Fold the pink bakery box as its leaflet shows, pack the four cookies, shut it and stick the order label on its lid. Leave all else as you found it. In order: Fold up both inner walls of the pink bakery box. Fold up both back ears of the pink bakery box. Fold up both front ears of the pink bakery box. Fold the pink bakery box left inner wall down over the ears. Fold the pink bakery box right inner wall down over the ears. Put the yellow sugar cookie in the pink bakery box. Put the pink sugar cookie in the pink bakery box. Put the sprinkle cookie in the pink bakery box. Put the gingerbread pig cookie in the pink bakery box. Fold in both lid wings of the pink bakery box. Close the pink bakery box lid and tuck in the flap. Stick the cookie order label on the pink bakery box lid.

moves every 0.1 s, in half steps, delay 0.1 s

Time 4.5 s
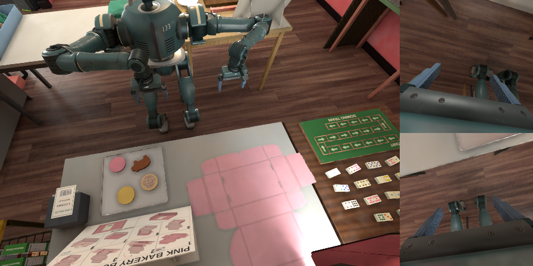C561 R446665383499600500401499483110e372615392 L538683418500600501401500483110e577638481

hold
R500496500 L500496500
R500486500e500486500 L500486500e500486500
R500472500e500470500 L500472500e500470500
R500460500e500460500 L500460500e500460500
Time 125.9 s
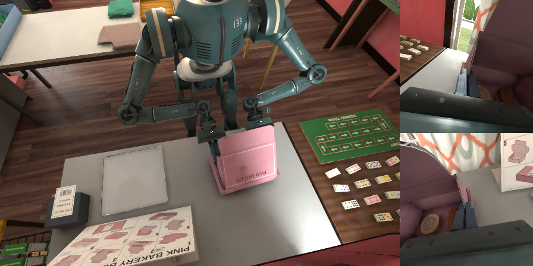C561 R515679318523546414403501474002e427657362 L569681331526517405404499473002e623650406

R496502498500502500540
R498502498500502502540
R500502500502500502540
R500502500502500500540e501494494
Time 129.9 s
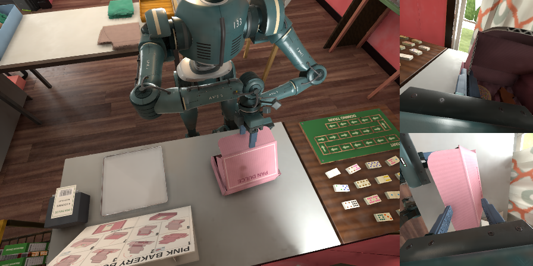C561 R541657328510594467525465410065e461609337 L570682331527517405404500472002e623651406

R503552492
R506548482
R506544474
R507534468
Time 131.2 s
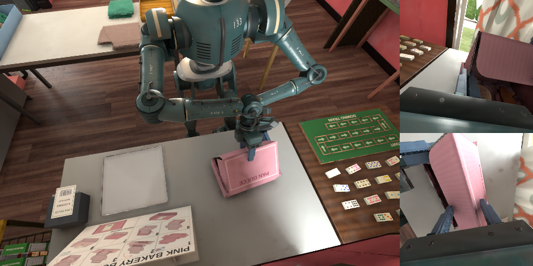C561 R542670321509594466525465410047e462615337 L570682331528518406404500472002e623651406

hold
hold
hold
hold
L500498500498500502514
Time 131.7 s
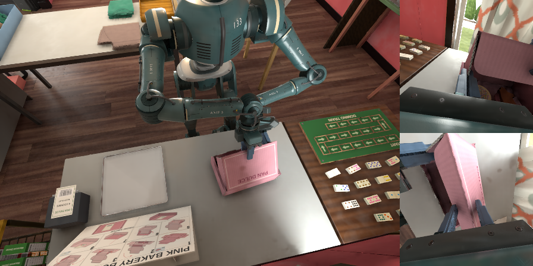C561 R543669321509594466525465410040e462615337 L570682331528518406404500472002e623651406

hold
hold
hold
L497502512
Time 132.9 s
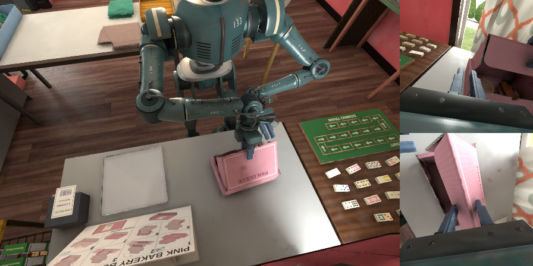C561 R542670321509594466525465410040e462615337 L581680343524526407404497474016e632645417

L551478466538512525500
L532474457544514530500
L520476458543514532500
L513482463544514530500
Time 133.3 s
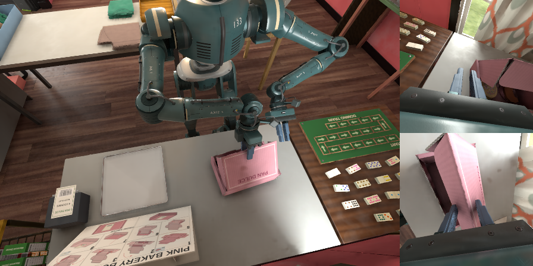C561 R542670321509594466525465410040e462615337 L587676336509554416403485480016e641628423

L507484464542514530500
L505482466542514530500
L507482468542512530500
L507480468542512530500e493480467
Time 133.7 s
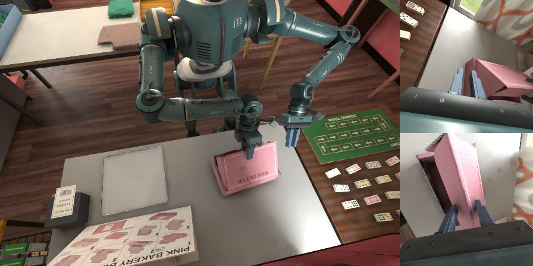C561 R542670321509594466525465410040e462615337 L588671328488577437406471483016e642618420

L503480464545514532500e484502452
L497476460551518536500e470516429
L471478459545518534500e459512414
L435488460532512525500e451506412
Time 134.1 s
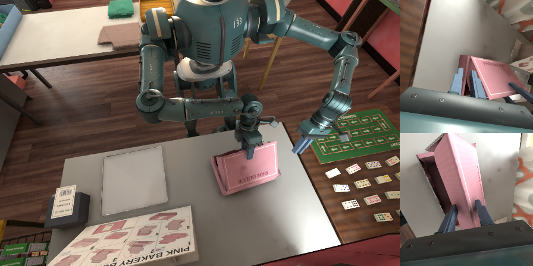C561 R543670321509594466525465410040e462615337 L585666318460587472414454480016e636619406

L415498461521506516500e449504419
L411504462515504509500
L426512476511504507500
L450518500506502504500
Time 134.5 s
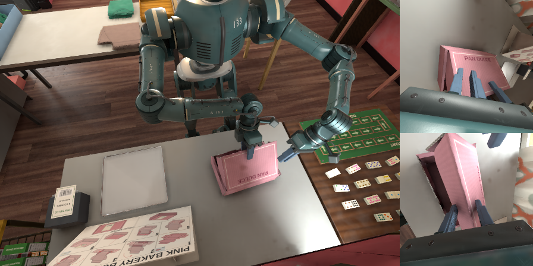C561 R543670321509594466525465410040e462615337 L569667312454587482416450478016e625620390

L472524518502500502500
L486526527
L492522521
hold
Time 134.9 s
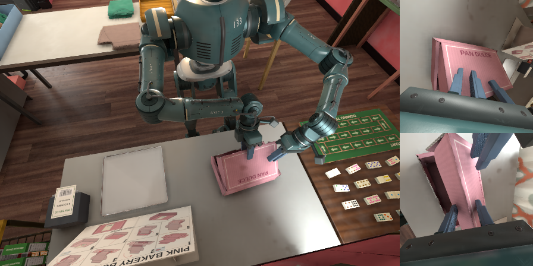C561 R542670321509594467525465410040e462615337 L565671316453586482416450478016e626623392

hold
hold
R500504502494500497500 L499508506500500500500
R499510506488500495500 L497510510498498500500
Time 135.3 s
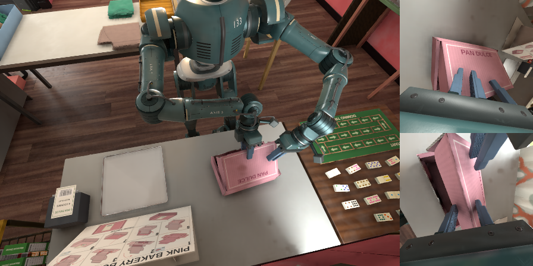C561 R542670322510593464525463411040e462615337 L565672317453586481417450478016e626623392

R497516510482500494500 L497516514494496497500
R495522512476500494500 L497518516492494497500
R495526514471502491500 L497522516492494497500
R495530514469502491500 L497524516490494495500
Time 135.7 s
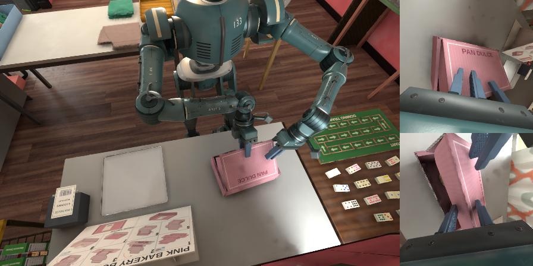C561 R541675325515584447522445419039e461618337 L564675320456586474416450478016e629624396

R497530514469500491500 L499524516490492495500
R497530514471500491500 L499524514490492497500
R499528510473500492500 L499522512490494497500
R499524508476500494500 L499520510492496497500e507500511
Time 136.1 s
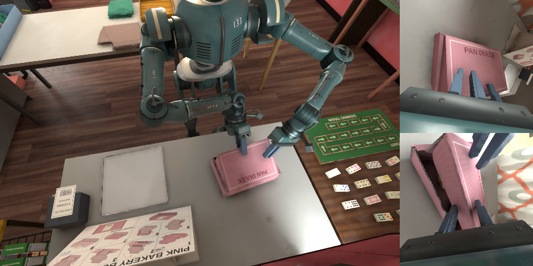C561 R541681328519569431519428433040e462623338 L563679322459584465416450477016e631626400

R500516504484500495500 L499514508494496497500
R500510502490500497500 L500510504
hold
R500502498498500500500 L500506502500500500500
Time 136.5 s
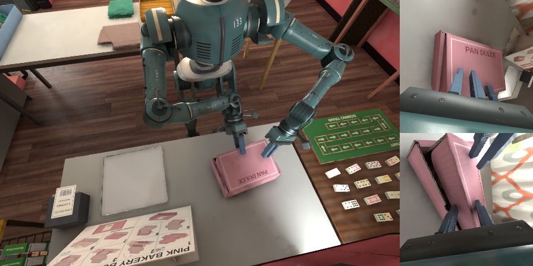C561 R541683328521564426518424438039e463626339 L563680323460584462416450477016e632625401

hold
hold
hold
hold
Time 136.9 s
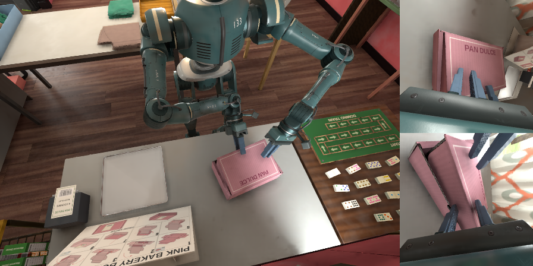C561 R541683328521564426518423438039e463626339 L563680323460584462416450477016e632626401

R500500498500502500511
hold
hold
hold
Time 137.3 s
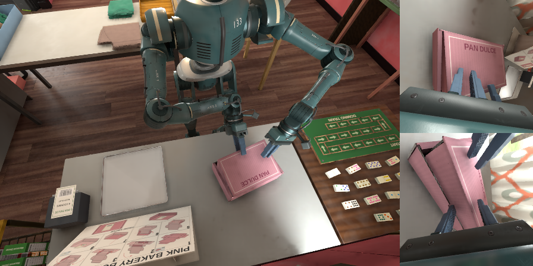C561 R541683328520564426517423438050e464626339 L563681323460584462416450477016e632626401

R500498502
R495486516e502490498
R489474529e502482496
R482462543496500500500
R472458546492500497500
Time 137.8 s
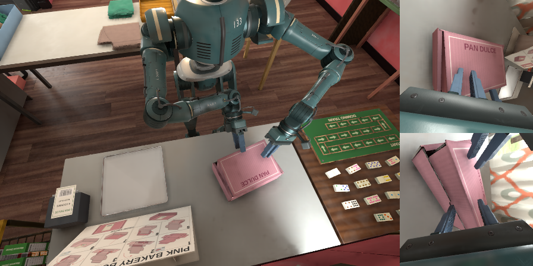C561 R538678334520563425517423439050e464624338 L563681323460584462416450477016e632626401

R442468521478500494500
R412482491465500491500 L498502500
R395496465461502489500e422490497 L498510502
R388506446463502489500e397498507 L497522506
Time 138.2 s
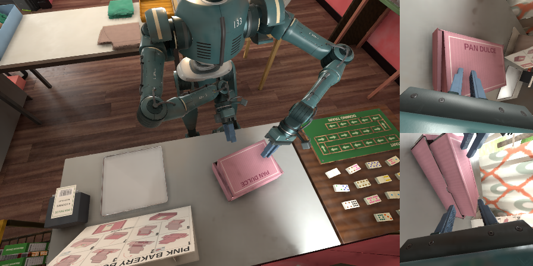C561 R525673335524548415513412454050e453622338 L563681323460584462416450477016e632626401

R386512430469502491500e357520528 L497530506
R384516424472502494500e333530550 L497532506
R380514426476502494500e335526574 L500530504
R377510433480502494500e346516593 L500528502
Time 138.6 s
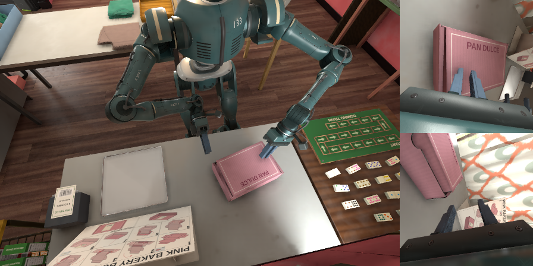C561 R499676321525526407507403475050e420627349 L563686324460584462416450478016e632628402

R370504447484502497500e365492597 L500518500
R365502460488502499500e390470593 L500504500
R362498472e405464602 L500482500
R361496484 L500460500
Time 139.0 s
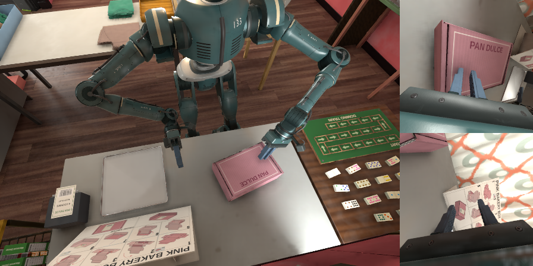C561 R467677310524516404504401485050e395622371 L563687324460584462416450477016e632628402

R358494492502502500500 L500448500
R358494494502504500500 L500450500
R360492494502504500500 L500470500
R360494496504502502500
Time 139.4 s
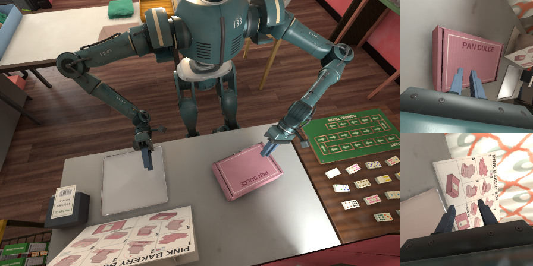C561 R440676309522517404504401484050e383612394 L563678324460584462416450477016e633625402

R360494494504502502500
R360494494504504500500e486478567
R362494496
R362492496502502500500 L500500500
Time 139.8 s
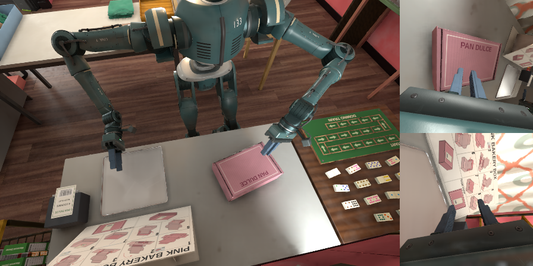C561 R410675308520520404504402481050e380607409 L563678324460584462416450477016e633625402

R362494494504502500500
R362494494504504500500
R368494495
R380494496502502500500
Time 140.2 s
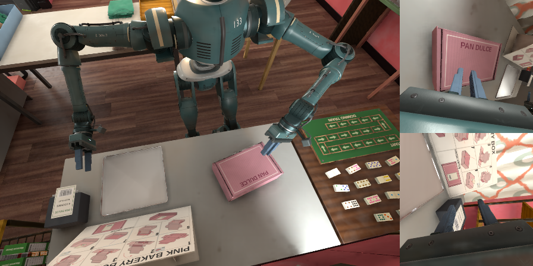C561 R379673308518522404505403478050e380604408 L563678324460584462416450477016e633625402

R410494496502502500500
R440496499502502500500
R470498499
hold
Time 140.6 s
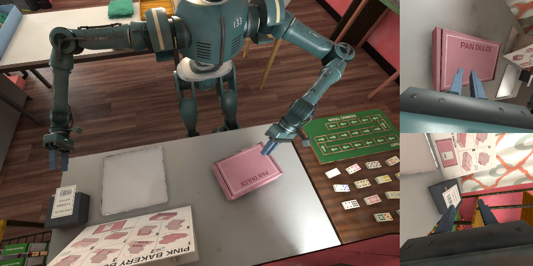C561 R362672308518524405505403477050e381605404 L563678324460584462416450477016e633625402

R500500498
hold
R500504500498502500480
R500522498492500497500
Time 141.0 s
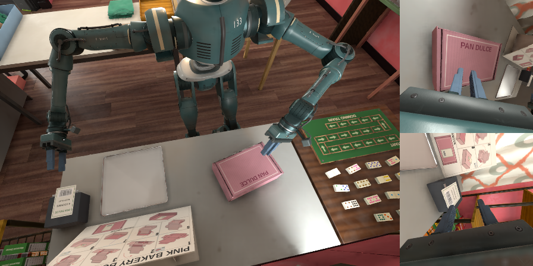C561 R361673308517523404504403478050e381606404 L563678324460584462416450477016e633625402

R498542496486500497500
R497562494478500496500
R497572492472500496500
R500562482476500496500
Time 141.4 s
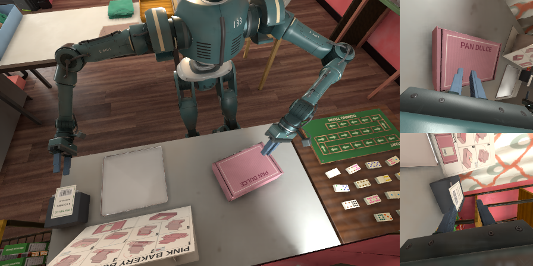C561 R361686306519506402502400494031e386619388 L563678324460584462416450477016e633625402

R504548474482500496500
R507526468490502497500e530564478
R507512460e517534489
R506502458e513520487
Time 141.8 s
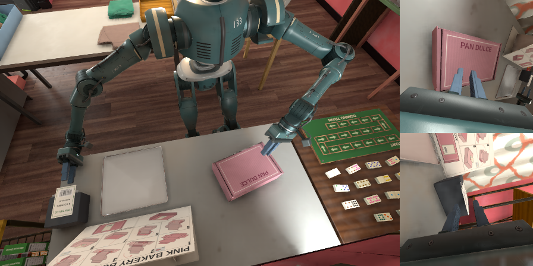C561 R362691300519499402500400501030e393634381 L563678324460584462416450477016e633625402

R507500462
R504500478
hold
hold
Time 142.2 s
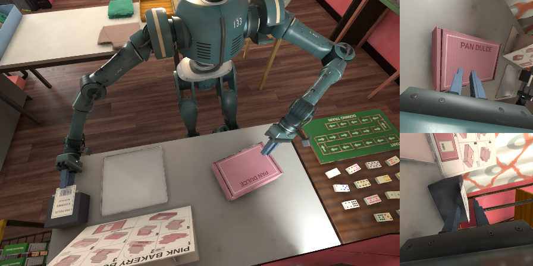C561 R363691294518500402500400500030e395636379 L563678324460584462416450477016e633625402

hold
hold
R500498500500500500470
hold
R500500500
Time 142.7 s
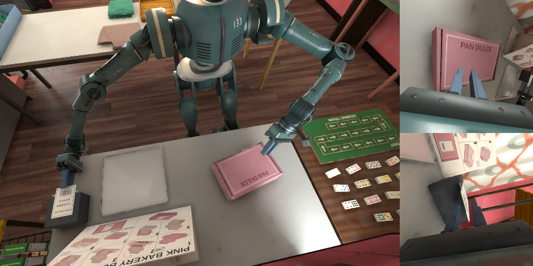C561 R363691294518500402500400500015e394636379 L563678324460584462416450477016e633625402

hold
hold
hold
hold
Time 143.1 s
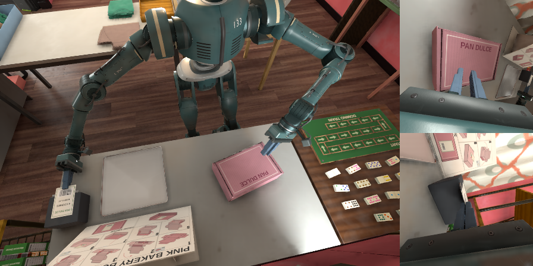C561 R363691294518500402500400500000e394636379 L563678324460584462416450477016e633625402

hold
R498480502 L500498498500500500519
R499458506 L500498496500498498500
R507446513 L501496494500498496500
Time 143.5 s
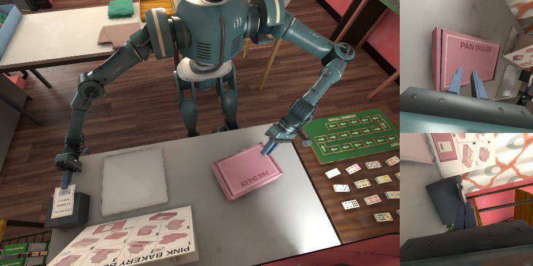C561 R363687295518500402500400500000e392630380 L563678324461584462416451477029e633625402

R522446520 L501498494500498496500
R552456531 L501498494500498496500
R581466541 L501496492500498496500
R607478541 L501494490501498494500
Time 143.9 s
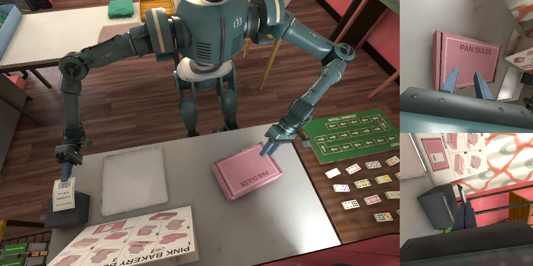C561 R373677301518500402500400500000e384615392 L563677322464585462415453476035e632624400

R625484535500496500500 L501494488501496492500
R638492524 L501494486501496492500
R647500515502496500500 L499494486499496492500
R652504509 L501494486499496490500
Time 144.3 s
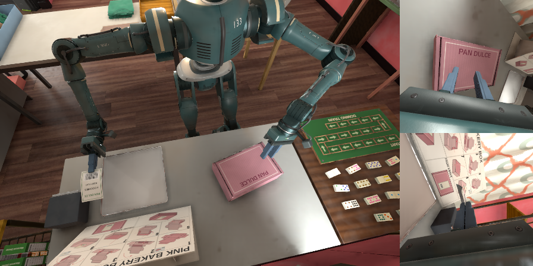C561 R402675306519500402500400500000e382610397 L563676320470587461413458473035e630623396

R652504509502496500500 L501492484501496490500
R650502509502496502500 L501492484501496490500
R650502509502496502500 L501492484501494490500
R648502509502496500500e530540432 L501492484501494490500
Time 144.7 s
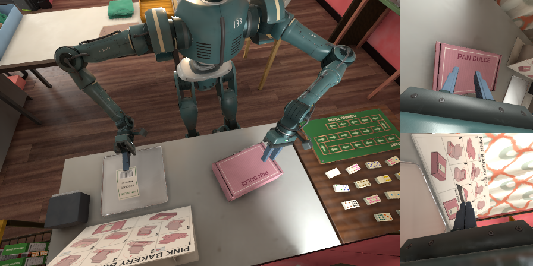C561 R435675308521502402501400498000e385616389 L563674316479589460411465470035e627621392

R648504509502496500500e543546419 L501492484501496490500
R648500509500496500500e555552414 L501494484501496490500
R647502513502496500500 L501492484499496490500
R645502514502494502500 L501490484499496492500
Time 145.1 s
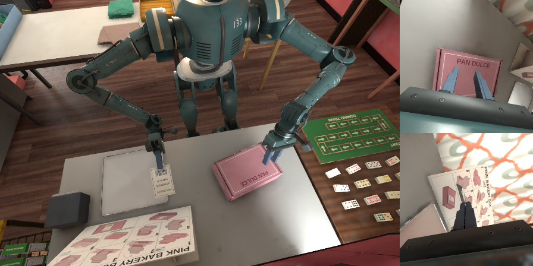C561 R472676310524503403501400497000e396627371 L564672312488590459410473467035e623619388

R645502516502494502500e589558425 L501492486501496492500
R643502520502492500500e596554432 L501494486501496492500
R643500522504492500500e601552444 L501494488501496492500
R638500526504490500500e604548455 L501494490501496492500
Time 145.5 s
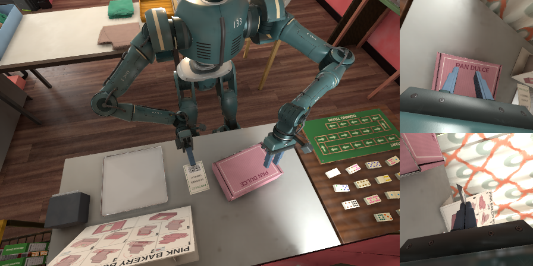C561 R503676314530505405502400495000e416640356 L564670309494591459409478464035e620617385

R638500530504490500500e608542463 L501494490501496494500
R634502530504490500500e609538473 L501498492501498494500
R628500529504490502500e606532483 L501496492
R604500523502490502500e585522491 L501496494500498496500
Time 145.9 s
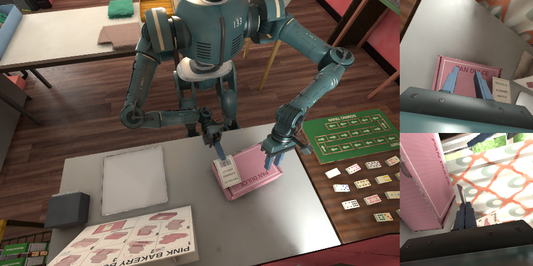C561 R528676319536507407503400493000e440648350 L564670308498591460409482463035e618616383

R573500516502494500500e561514495 L500496496
R537500509502496500500 L498498498
R512500503
hold
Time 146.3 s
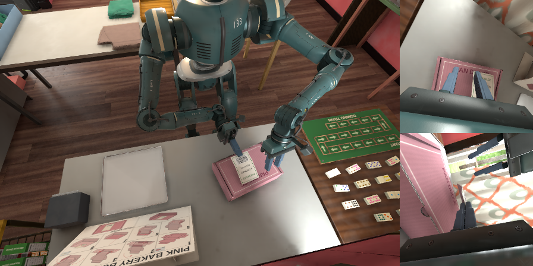C561 R538676321538509408504400492000e448650349 L564669307499592460409483462035e617616382

hold
hold
R500512500 L480512498501500494500
R500524502 L460524499503500488500e459500468
R498532504 L442534497507500485500e437500457
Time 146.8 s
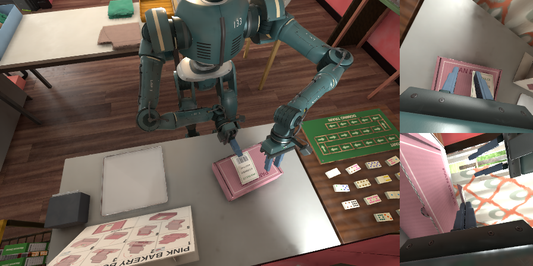C561 R538678321539508408504400492000e449651350 L560672307503592461408487462035e613616379

R498534504 L436534497507500485500
R498532502 L438534499507500485500
R500528502 L452530496505500486500
R500518502 L477530492
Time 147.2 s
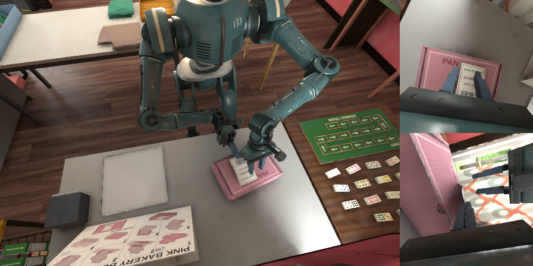C561 R538684322539508408504400492000e449654352 L548678306513593465408498461035e598618371

L497536488
L507542487500500500500
L507542485
L505534486
